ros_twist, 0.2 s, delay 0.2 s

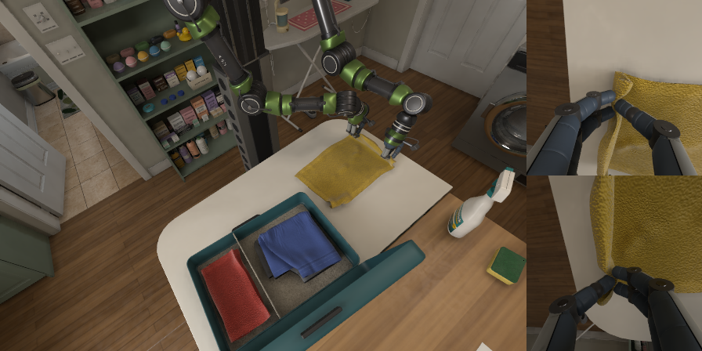R 428 199 67, 4 13 -99, -3 -99 -13, 0, tips 0 -8 145, 12 6 146, -12 5 146. L 599 194 66, 0 13 -99, -3 -99 -13, 0, tips 0 9 145, 12 -7 147, -12 -5 147. Base. Camera 872 -524 895, -53 27 -81, 60 79 -13

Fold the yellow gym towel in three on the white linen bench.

right_twist: {linear: {x: -0.009, y: -0.075, z: 0.046}, angular: {x: 0.12, y: -0.03, z: 0.00}}
right_gripper: {position: 0.001}
right_thumb: {thumb_x: 0.000, thumb_y: 0.000, thumb_z: 0.000}
right_index: {index_x: 0.000, index_y: 0.000, index_z: 0.000}
right_middle: {middle_x: 0.000, middle_y: 0.000, middle_z: 0.000}
left_twist: {linear: {x: -0.012, y: -0.077, z: 0.048}, angular: {x: 0.13, y: -0.01, z: 0.00}}
left_gripper: {position: 0.000}
left_thumb: {thumb_x: 0.000, thumb_y: 0.000, thumb_z: 0.000}
left_index: {index_x: 0.000, index_y: 0.000, index_z: 0.000}
left_middle: {middle_x: 0.000, middle_y: 0.000, middle_z: 0.000}
cmd_vel: {linear: {x: 0.000, y: 0.000}, angular: {z: 0.00}}
